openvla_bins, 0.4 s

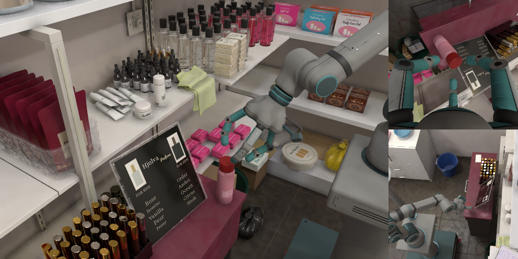R 120 62 926, -53 77 36, -81 -34 -47, 72, tips 0 -47 178, 39 22 178, -39 23 178. Camera 741, 1 -83 -55

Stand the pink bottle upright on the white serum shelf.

115 168 151 128 129 126 108 128 126 129 132 130 130 125 130 129
